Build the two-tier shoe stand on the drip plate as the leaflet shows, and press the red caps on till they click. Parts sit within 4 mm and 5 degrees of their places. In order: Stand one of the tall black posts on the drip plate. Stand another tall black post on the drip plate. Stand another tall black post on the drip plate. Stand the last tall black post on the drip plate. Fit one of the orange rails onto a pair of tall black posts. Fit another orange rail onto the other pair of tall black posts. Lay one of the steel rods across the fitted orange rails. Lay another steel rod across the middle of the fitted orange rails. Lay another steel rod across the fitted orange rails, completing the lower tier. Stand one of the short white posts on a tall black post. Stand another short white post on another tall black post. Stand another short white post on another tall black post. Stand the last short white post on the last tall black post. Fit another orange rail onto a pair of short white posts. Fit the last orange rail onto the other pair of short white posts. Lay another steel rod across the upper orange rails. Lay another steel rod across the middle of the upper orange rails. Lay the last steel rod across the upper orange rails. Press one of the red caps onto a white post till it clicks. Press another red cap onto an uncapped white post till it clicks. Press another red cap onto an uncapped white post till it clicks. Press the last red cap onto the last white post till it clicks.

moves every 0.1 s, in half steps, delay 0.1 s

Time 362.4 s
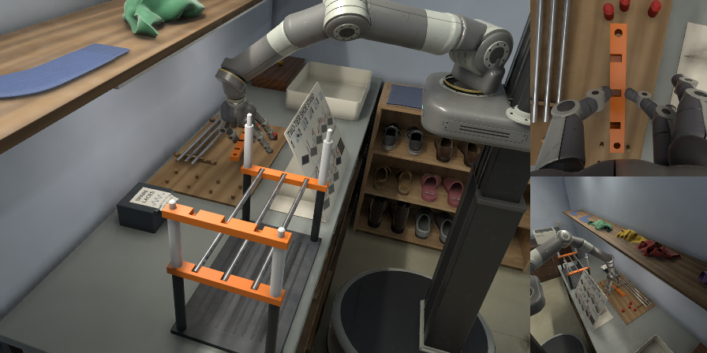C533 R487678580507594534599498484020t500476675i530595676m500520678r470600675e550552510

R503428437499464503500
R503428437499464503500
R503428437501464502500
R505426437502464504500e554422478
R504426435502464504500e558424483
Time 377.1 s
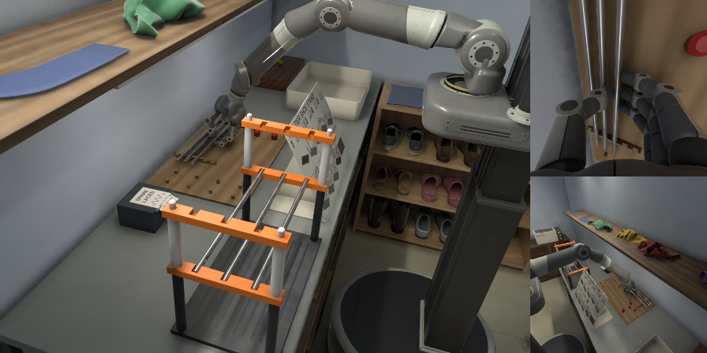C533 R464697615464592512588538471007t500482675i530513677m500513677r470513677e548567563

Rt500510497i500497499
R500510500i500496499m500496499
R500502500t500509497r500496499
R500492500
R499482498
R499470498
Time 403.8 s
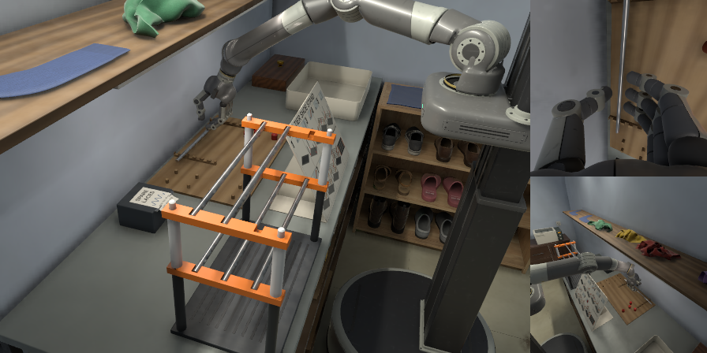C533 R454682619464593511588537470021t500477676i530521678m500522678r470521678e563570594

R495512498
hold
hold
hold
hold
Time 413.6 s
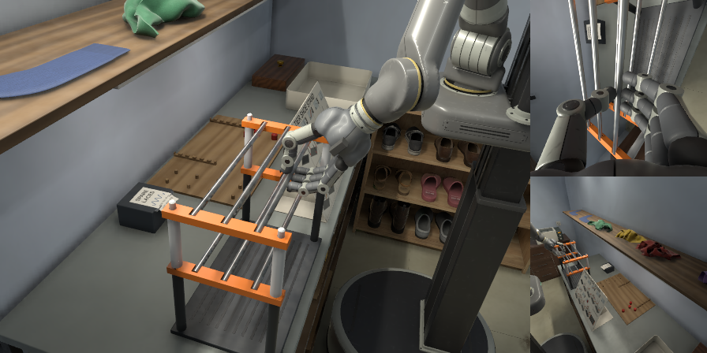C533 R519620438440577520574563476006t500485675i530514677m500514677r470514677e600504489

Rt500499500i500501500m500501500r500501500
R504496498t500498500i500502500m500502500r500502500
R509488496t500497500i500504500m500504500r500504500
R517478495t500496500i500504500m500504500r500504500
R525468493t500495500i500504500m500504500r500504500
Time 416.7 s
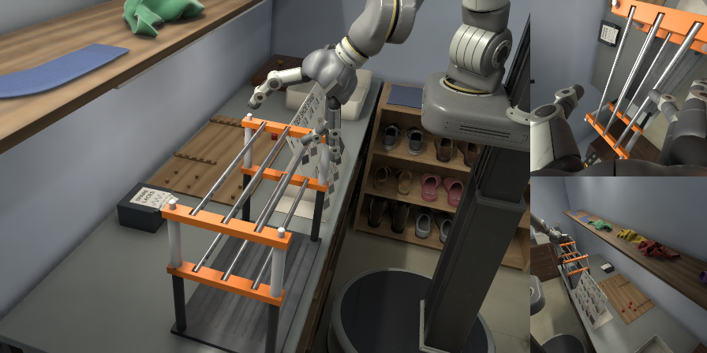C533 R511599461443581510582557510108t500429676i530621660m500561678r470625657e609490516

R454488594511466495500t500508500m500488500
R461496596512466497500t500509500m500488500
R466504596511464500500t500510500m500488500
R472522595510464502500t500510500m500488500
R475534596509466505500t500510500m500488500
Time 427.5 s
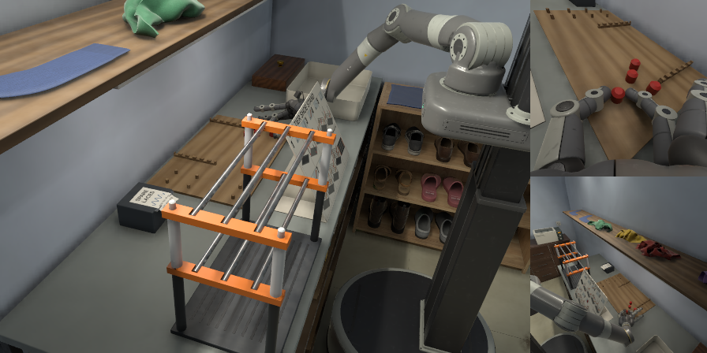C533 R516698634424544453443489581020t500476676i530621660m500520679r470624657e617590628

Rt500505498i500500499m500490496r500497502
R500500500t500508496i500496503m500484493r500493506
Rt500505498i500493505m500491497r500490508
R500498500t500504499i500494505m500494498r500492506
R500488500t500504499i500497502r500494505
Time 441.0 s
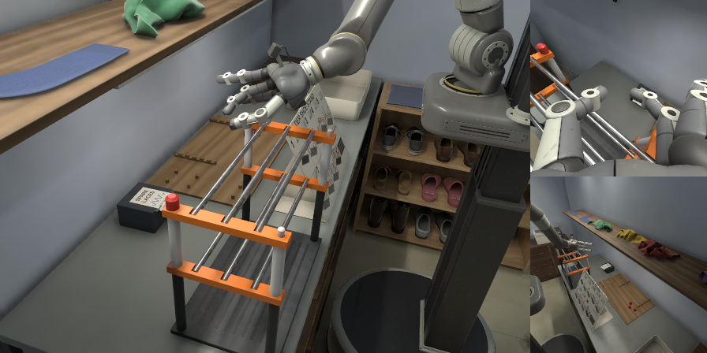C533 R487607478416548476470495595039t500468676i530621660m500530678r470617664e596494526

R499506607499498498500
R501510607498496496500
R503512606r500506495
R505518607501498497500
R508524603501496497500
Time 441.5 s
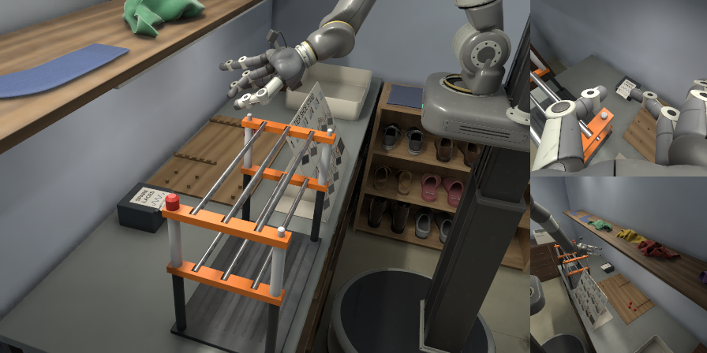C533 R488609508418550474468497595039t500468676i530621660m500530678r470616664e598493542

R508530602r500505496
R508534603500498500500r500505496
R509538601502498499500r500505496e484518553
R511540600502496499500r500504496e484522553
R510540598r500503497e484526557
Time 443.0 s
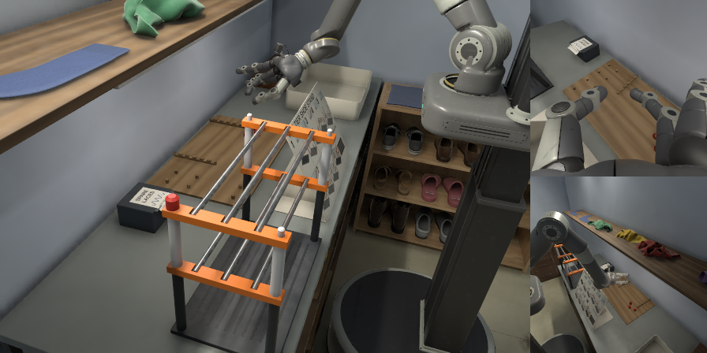C533 R497643589421553469460494591039t500468676i530621660m500530678r470625657e588519590

R517550593503498501500
R518554590
R517558589501498502500
R518562586502498504500
R517566584503500503500
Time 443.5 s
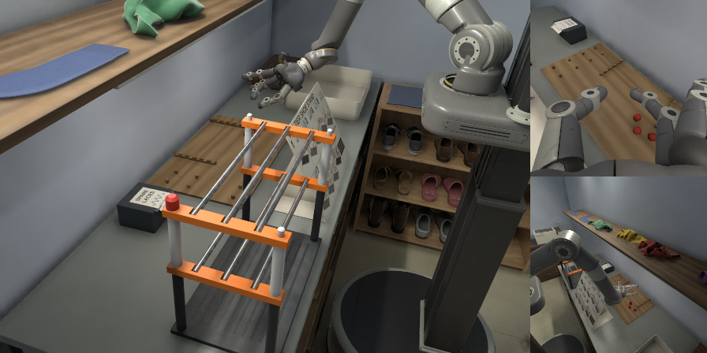C533 R501658614421552467457493590039t500468676i530621660m500530678r470625657e588537605

R511570576503500503500
R505572566502500504500
R498572549502502504500
R488566532502502504500
R483550512
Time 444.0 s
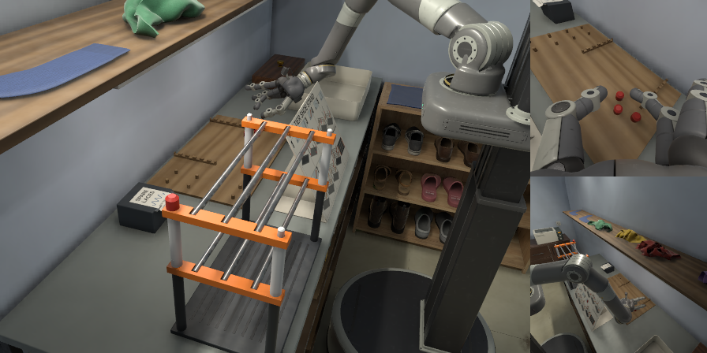C533 R503678632420550467457490590039t500468676i530621660m500530678r470625657e588560614

R483534501
R486518498
R492510497
hold
R499500498
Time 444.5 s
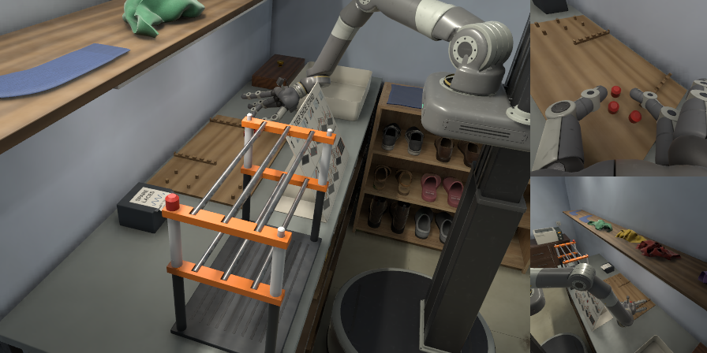C533 R500685633420550468457489590039t500468676i530621660m500530678r470625657e587566614

hold
hold
R489518494
R478536490502500499500
R473544488
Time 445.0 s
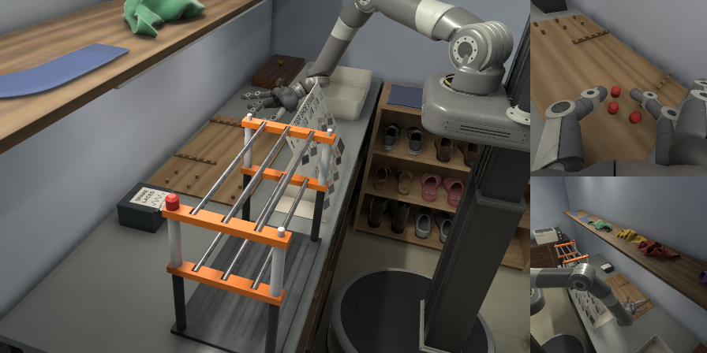C533 R498688632420550468457489590039t500468676i530621660m500530678r470625657e585570614

R474540490
R478536490501500502500
R481528491
R489516496
hold
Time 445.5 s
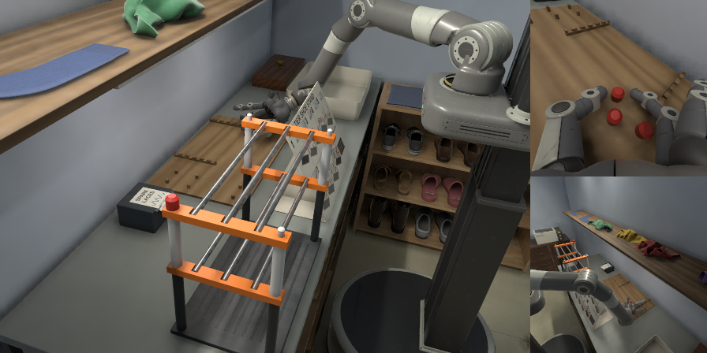C533 R492697629420550468457488589038t500468676i530621660m500530678r470625657e582579612

hold
Rt500504500i500503497m500496500
Rt500511500m500488500
Rt500512500m500488500
Rt500511500m500489500
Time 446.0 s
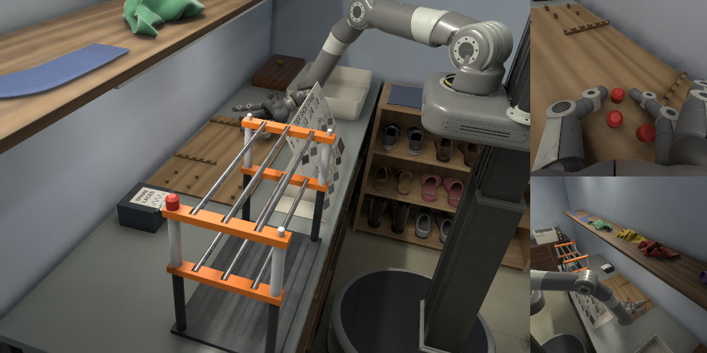C533 R492697629419550468457488590027t500473676i530621661m500524678r470625657e582579612

Rt500503499m500496498r500499501
Rt500505498i500501499m500490496r500494505
R500500500t500506497i500496503m500487494r500493506
R500490500t500503498i500493506m500493497r500492506
R500478500i500494505m500494498r500492506
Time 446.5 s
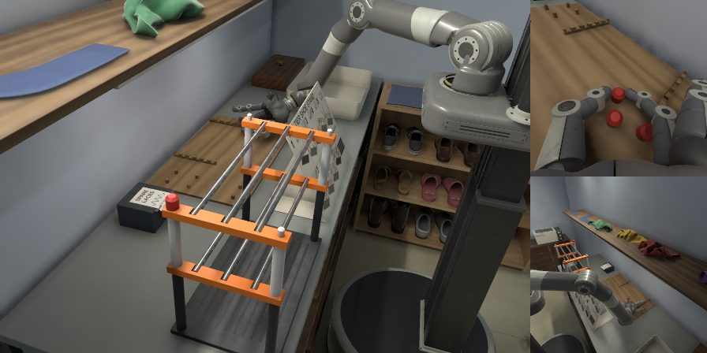C533 R492697629420550468457488590019t500477676i530616664m500520677r470619661e582578612

R500466500i500496503r500492506
R500462500t500504499r500492505
R500466500i500498501r500492505
R500474500r500492505
R498484501t500505499r500492505
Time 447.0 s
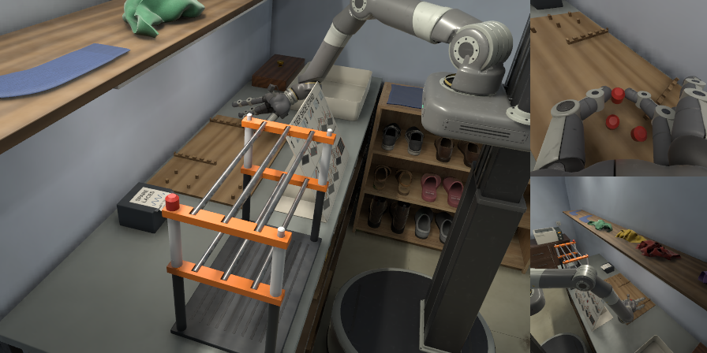C533 R492689629419550468457488590020t500476675i530610669m500519677r470607670e583570612

Ri500497502r500492505
Ri500495503r500494503
hold
R501498497
R500488489499500498500i500497501
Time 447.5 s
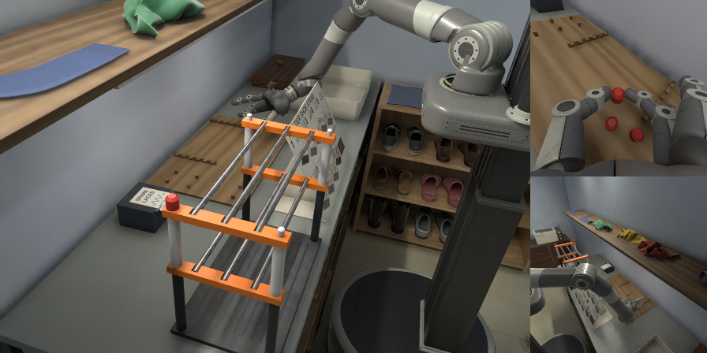C533 R492687629419550468457488590020t500477676i530605672m500520677r470598675e583569612

R495472478498502496500
R490452463499504492500i500497502
R490438448498504490500i500495502
R489426435498504490500t500506498m500492498r500499500
R490422428496504491500t500507498m500490497r500498501
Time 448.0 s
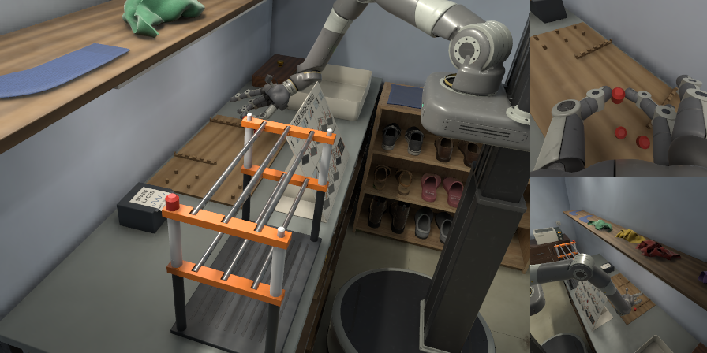C533 R490676620422554470460492591020t500477676i530600674m500520677r470598675e580550605

R490422422496504491500t500508497i500497501m500488496r500498501
R492426418499506492500t500509497m500487495r500498501
R495432415500508496500t500510496i500498501m500485494e501416438
R500436410499508498500t500510496i500498501m500484494
R500438410499508498500t500507498m500490497r500499501
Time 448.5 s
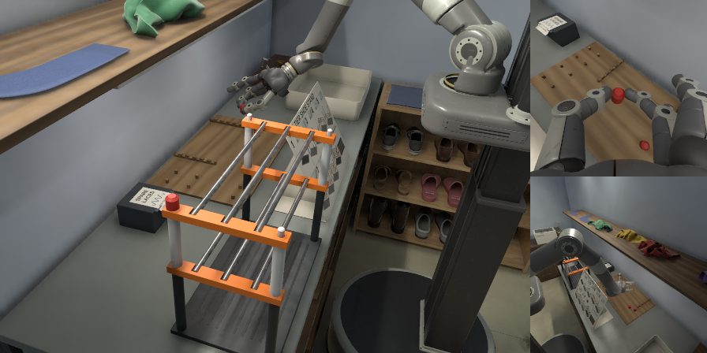C533 R488656598423559474466496594018t500477675i530596675m500519677r470595676e581526589

R500438410502508499500t500504499m500494498
R501440408502508499500i500501500r500501500
R502442405500508500500t500504499r500501499e514440426
R503442407500508500500m500492498
R501442408503508501500t500506498m500490497
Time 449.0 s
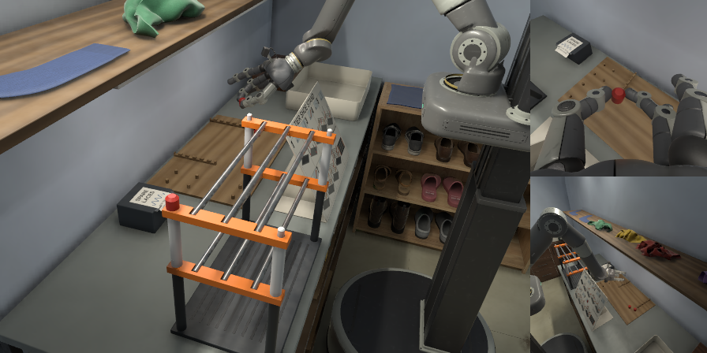C533 R489639573422559482474495596020t500477675i530596676m500520678r470596676e585508570

R503444407503508501500t500507497i500499500m500489496
R502444405501510502500t500506498m500491497r500499501
R503444407501510502500t500505499m500493498
R505444406503510501500r500499500
R505444406501510502500t500506498m500491497
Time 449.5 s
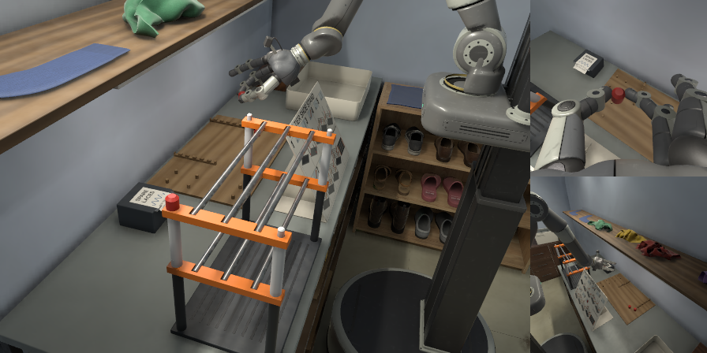C533 R489624547420559490483493598019t500477676i530595676m500520678r470595676e594496548

R505444406502510504500t500507497m500489496
R507446407502510504500t500506498m500491497
R508448405502510504500t500507498m500489496
R512452407502510504500t500505498i500499501m500491496r500499501
R514458408501510506500t500507498m500488496r500500501
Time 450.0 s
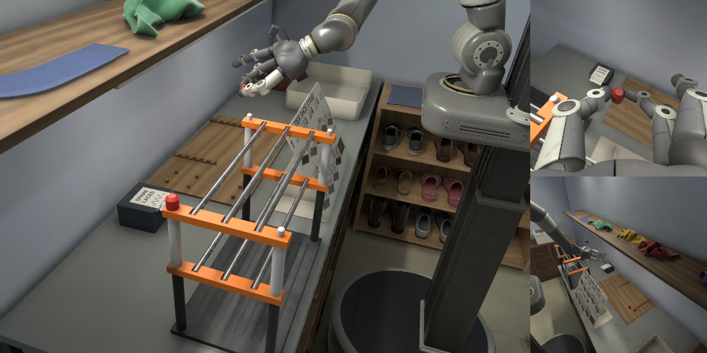C533 R492609521417556498492491599019t500477675i530595676m500520678r470595676e606489531

R517470414501508506500t500504499m500494498r500499501
R517482425501508506500i500501500r500501500
R515500441501506506500i500502499r500501499
R513516455500506504500r500502499
R508528473499504503500i500502499
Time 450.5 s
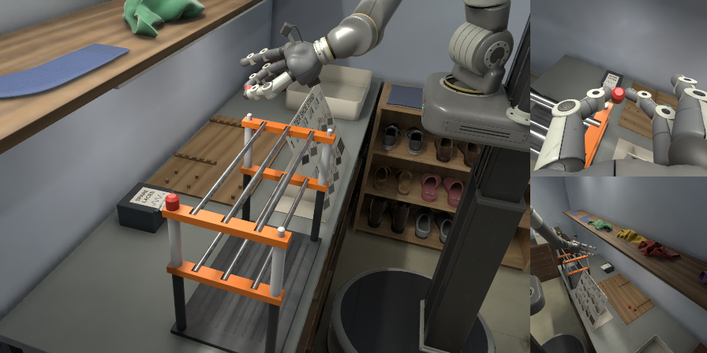C533 R496604501415552505500490600020t500477676i530596676m500520678r470595676e608489522

R502530486
R500524496
R500514500
hold
hold
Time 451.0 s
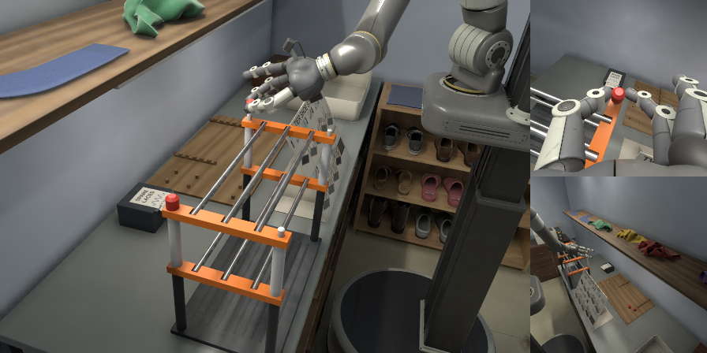C533 R497610498414551506501491600020t500477676i530597675m500520678r470597676e603491520

R500500500
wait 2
R498504501499500503500
R498510501
R498516501e488508488
R498518501
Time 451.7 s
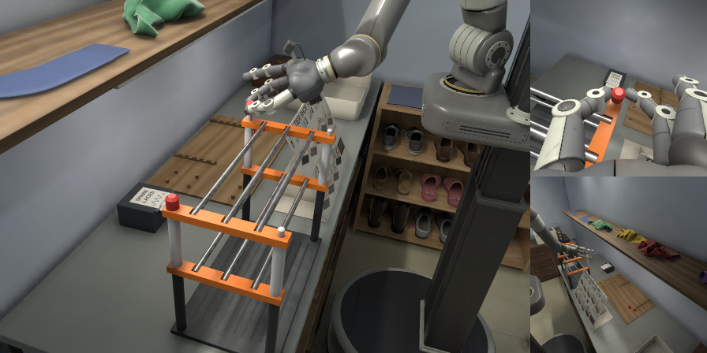C533 R496611498414550505501491600020t500477676i530597675m500520678r470597676e601493518

R501520497
R500522500
R501516502
R501506502
hold
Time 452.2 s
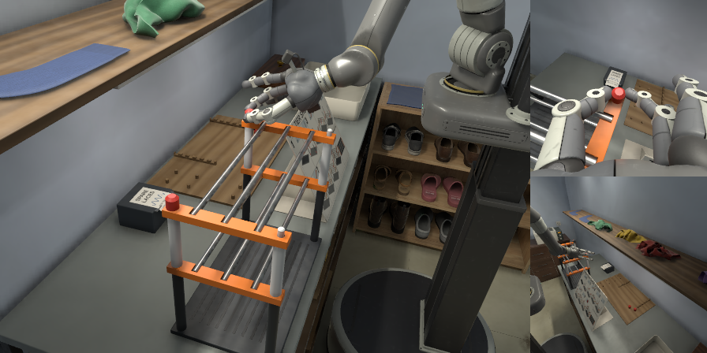C533 R496616498414550505501491600020t500477676i530597675m500520678r470597676e597494517

hold
hold
R500504500t500506498i500503499m500490497r500503498
R500506500t500514495i500505497m500479492r500506497
R500512500t500523490m500466483
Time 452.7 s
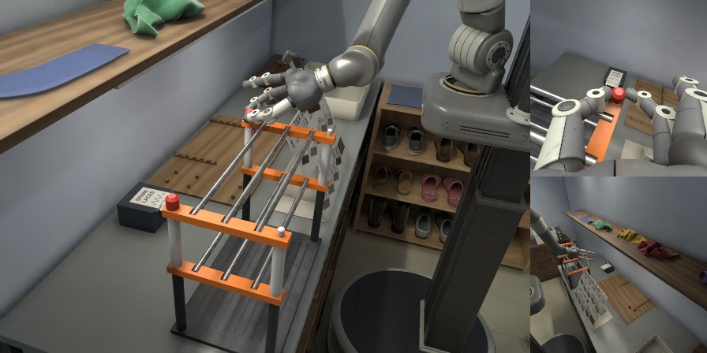C533 R496616498413550505501491600019t500477675i530599675m500520678r470598675e597495517

R500516500t500531484i500500499m500455473r500501500
R500520500t500534482i500497501m500450468r500496502
R501524502t500536480i500495502m500446463r500495502
R501522502t500534481i500496502r500496502
Rt500527485i500496502m500461473r500496502
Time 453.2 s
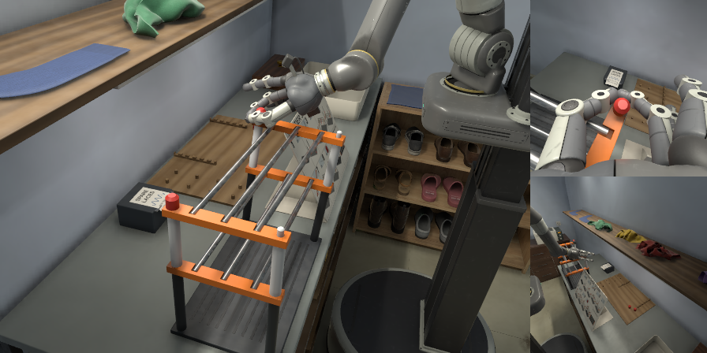C533 R496620498414550505501491600000t500489671i530598674m500505672r470597675e594497516

hold
Rt500528484m500459470
hold
Rt500527485m500460471
Rt500524488i500499501m500464476r500499500
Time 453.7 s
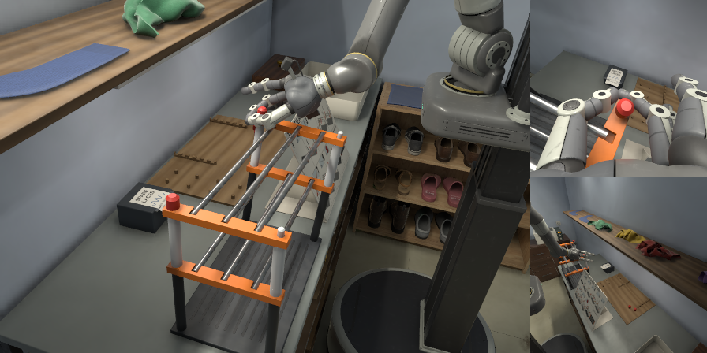C533 R496620498414550505501491600000t500490671i530595676m500506673r470595676e594497516

Rt500519491i500498501m500470482r500498501
Rt500515493i500497501m500476487r500498501
R502496499t500511496i500498501m500481491
R503490501t500507498m500486495
R503486501t500494503i500508497m500509504r500508496
R500488500t500495503i500524487r500524486
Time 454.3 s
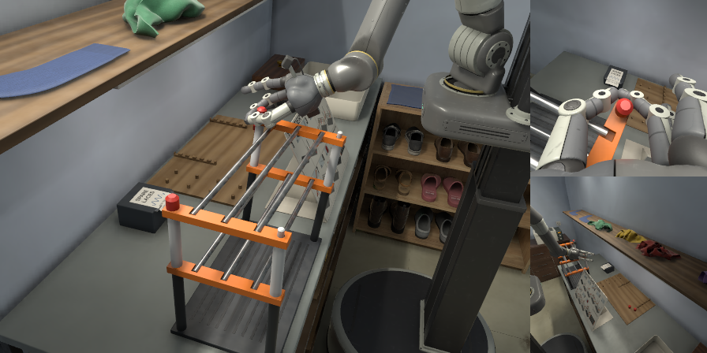C533 R496618498414550505501491600000t500488674i530594677m500507675r470594677e595496516

Ri500522487m500508503
R500496500i500517489r500516490
Ri500512490r500513490
Ri500510492r500510492
Rt500494500i500507494m500506500
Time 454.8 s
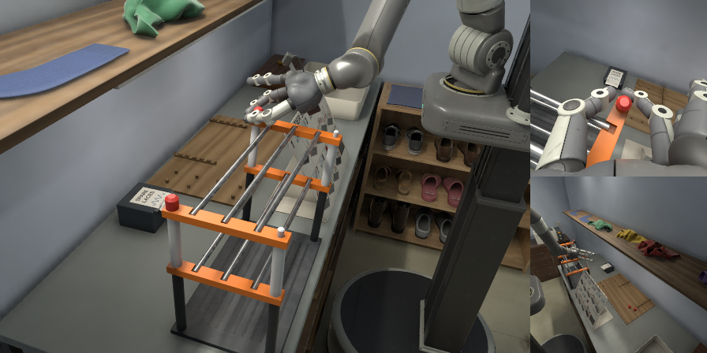C533 R496617498414550505501491600007t500484676i530621660m500515678r470622660e596495517

R498496501t500486500m500513500
R500492500t500487500
hold
R500498500
hold
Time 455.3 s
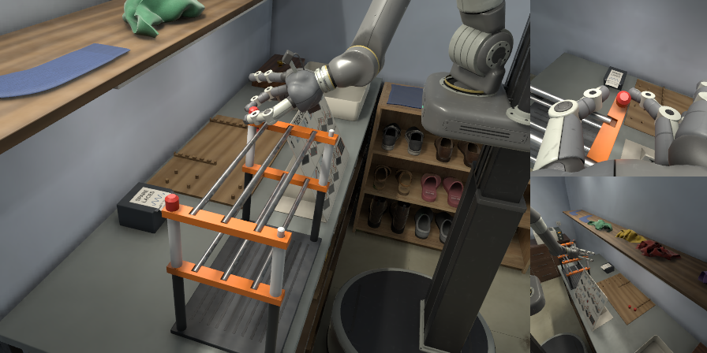C533 R496616498414550505501491600033t500471676i530624657m500527678r470624657e597495517

hold
hold
hold
Rt500502500m500498500
Rt500510500m500490500
Rt500503499m500497499
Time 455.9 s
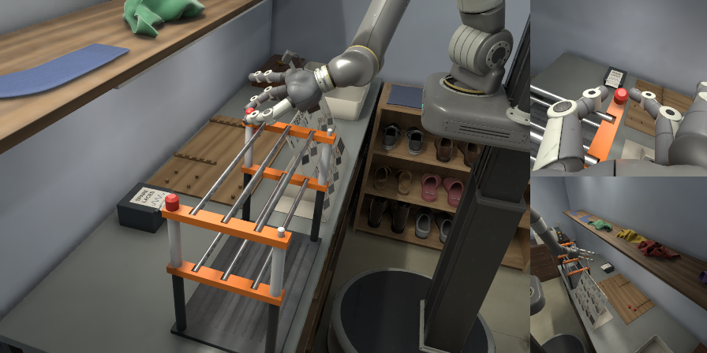C533 R496616498414550505501491600030t500472676i530625657m500525678r470624657e597495517

Rt500501500m500499500
Rt500505500m500495500
Rt500504500m500496500
Rt500505500m500495500
Rt500502499m500497499
